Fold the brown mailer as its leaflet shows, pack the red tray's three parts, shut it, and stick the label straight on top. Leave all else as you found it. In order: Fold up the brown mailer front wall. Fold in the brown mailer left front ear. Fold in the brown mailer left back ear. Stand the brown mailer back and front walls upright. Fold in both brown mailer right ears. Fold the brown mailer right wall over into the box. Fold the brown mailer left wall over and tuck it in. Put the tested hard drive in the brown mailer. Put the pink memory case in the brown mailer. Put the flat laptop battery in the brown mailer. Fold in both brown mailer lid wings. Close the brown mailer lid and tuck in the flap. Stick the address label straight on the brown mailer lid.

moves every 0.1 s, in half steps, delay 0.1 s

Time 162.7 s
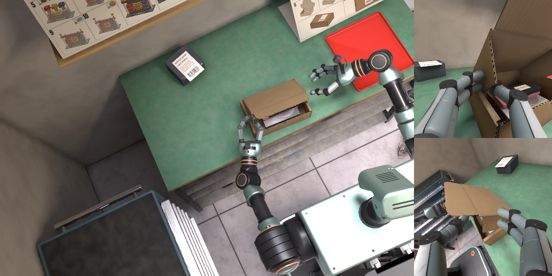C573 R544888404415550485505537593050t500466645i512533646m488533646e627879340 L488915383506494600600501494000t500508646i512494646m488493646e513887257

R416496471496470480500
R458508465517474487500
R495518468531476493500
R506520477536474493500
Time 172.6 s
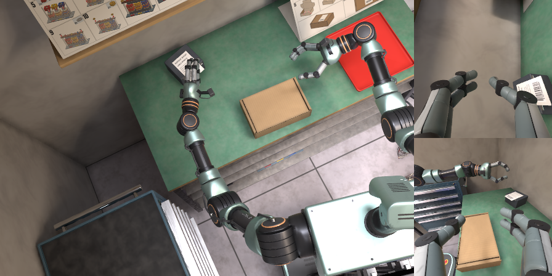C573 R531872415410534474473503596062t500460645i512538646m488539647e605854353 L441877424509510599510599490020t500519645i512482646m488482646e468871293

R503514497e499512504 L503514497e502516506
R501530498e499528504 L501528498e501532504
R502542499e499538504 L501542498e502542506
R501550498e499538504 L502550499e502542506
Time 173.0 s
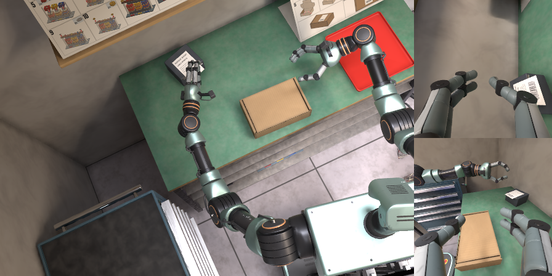C573 R531877415410534474473503596062t500460645i512538646m488539647e605858353 L441882424509510599509599489020t500519645i512482646m488482646e468874293

R503550497e499538504 L502550499e504542507
R503542497e499536504 L501538498e502538506
R503538497e499536504 L503536497e501540504
R501538498e499536504 L501536498e501540504
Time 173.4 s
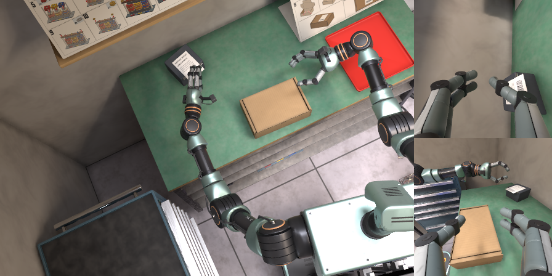C573 R531887415410534474473503596062t500460645i512538646m488539647e605867353 L441892424509510599510599490020t500519645i512482646m488482646e468883293

R501540498e499538504 L501542498e502542506
R501538498e499538502 L501540498e501540504
R501538498e499538502 L501538498e501540504
R503540495e499538502 L504538499e502542506
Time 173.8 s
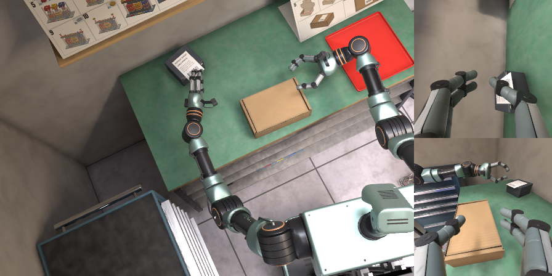C573 R531896415410534474473503596062t500460645i512538646m488539647e605876353 L441902424509510599510599490020t500519645i512482646m488482646e468892293

R503538497e499538504 L504536499e502540506
R501534498e499536504 L501532498e499540504
R501526498e499534504 L501524498e497538503
Re499520502 L501512498e499522504
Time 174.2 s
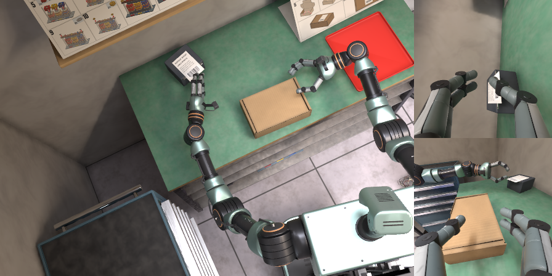C573 R531905415410534474473503596062t500460645i512538646m488539647e605885353 L441909424509510599510599490020t500519645i512482646m488482646e468901293

hold
hold
hold
hold
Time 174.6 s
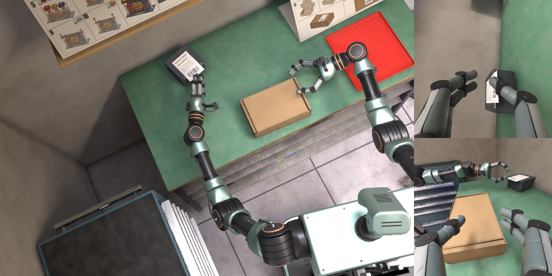C573 R531905415410534474473503596062t500460645i512538646m488539647e605888353 L441910424509510599509599490020t500519645i512482646m488482646e468904293

Rt500502500i500498500m500498500 L500524506t500498500i500502500m500502500
Rt500505500i500495500m500495500 L494548514i500501500
L485548526t500492497i500506498m500506498
Rt500505500i500495500m500495500 L474534533t500498500i500501500m500501500
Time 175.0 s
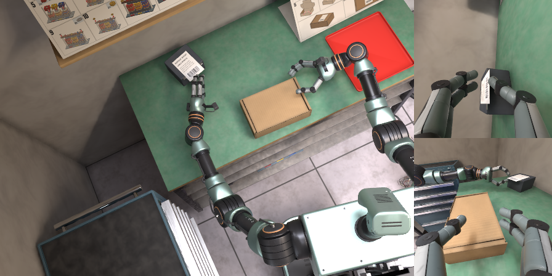C573 R531905415410534474473503596056t500462645i512536646m488536647e605888353 L440917426509510599510599490017t500518645i512483646m488484646e469904295

Rt500505500i500495500m500495500 L474516531500502500500t500494498i500505499m500505499
Rt500505500i500495500m500495500 L478504523t500503501i500498501m500498501
Rt500505500i500496500m500495500 L489496512t500503501
R503498497t500505500i500496500m500495500 L499496502
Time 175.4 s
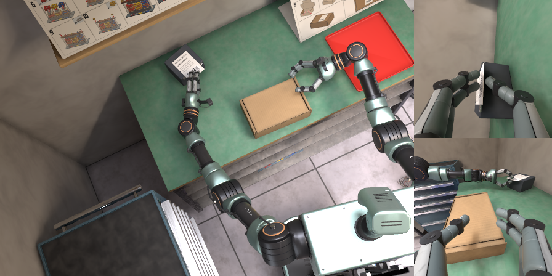C573 R531905415410534474473503596045t500468645i512530646m488531647e605888353 L434921433510509599510599490011t500514644i512486646m488487646e468895307

Rt500505500i500496500m500495500
Rt500505500i500496500m500495500
Rt500505500i500496500m500495500
Rt500505500i500496500m500495500 L501496498t500496500i500504500m500504500
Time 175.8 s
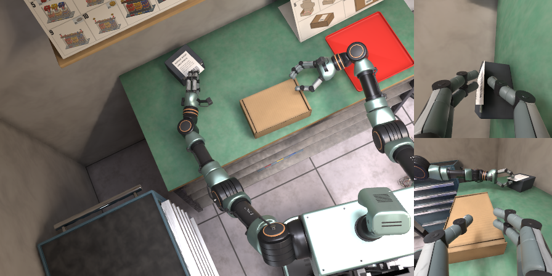C573 R531905415410534474473503596034t500474645i512526646m488525647e605888353 L434921433510510599510599490016t500517645i512484646m488485646e468894308

Rt500505500i500496500m500495500
Rt500505500i500496500m500495500 L499496498t500496500i500504500m500504500
Rt500505500i500496500m500495500 Lt500496500i500504500m500504500
Rt500505500i500496500m500495500 L500494500t500496500i500504500m500504500
